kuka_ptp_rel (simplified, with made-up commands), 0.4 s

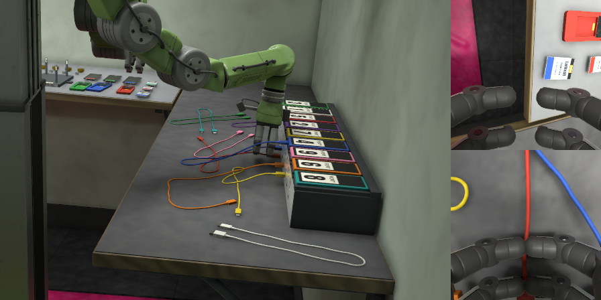R joints -33 30 14 51 133 129 87, 506 78 23, -9 -8 -99, 18 98 -9, 0, tips 18 -6 131, 18 7 131, -18 6 131, -18 -9 131. L joints 81 -27 72 66 146 107 -34, 158 661 127, 7 40 -91, 15 90 40, 15, tips 18 15 130, 18 -16 131, -18 -16 130, -18 16 130. Torso joints 749. Base. Camera 190 -1385 523, 14 94 -31, 99 -12 8

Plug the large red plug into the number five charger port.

R: PTP_REL {A1 0.98, A2 3.72, A3 -2.45, A4 -3.22, A5 1.64, A6 -2.99, A7 0.93}
L: PTP_REL {A1 -0.28, A2 -0.02, A3 0.00, A4 0.02, A5 -0.20, A6 0.00, A7 0.22}
L: GRIP(15.0)
